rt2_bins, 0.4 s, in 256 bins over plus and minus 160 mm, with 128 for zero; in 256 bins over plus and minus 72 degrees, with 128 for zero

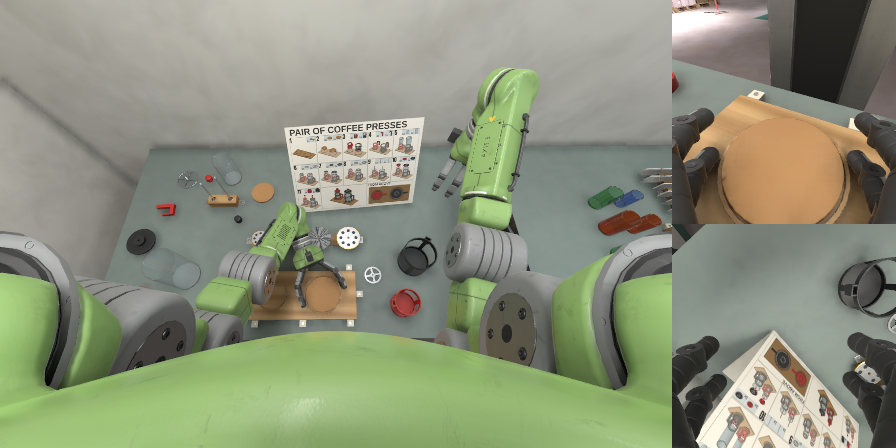R 504 -312 261, 0 0 -100, -84 54 0, 105, tips 18 -61 147, 18 60 146, -18 60 146, -18 -60 146. L 223 40 40, -85 -39 -36, -41 91 0, 115, tips 18 65 146, 18 -65 147, -18 -66 147, -18 65 147. Base. Head 0 66. Camera 93 -1 853, 41 0 -91, 0 -100 0

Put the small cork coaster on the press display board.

0 128 128 128 128 128 128 43 128 128 128 128 128 128 128 128 128 128 128 128 149 141 148 133 121 128 64 128 119 128 128 137 128 128 138 128 128 118 128 128 128 128 128 128
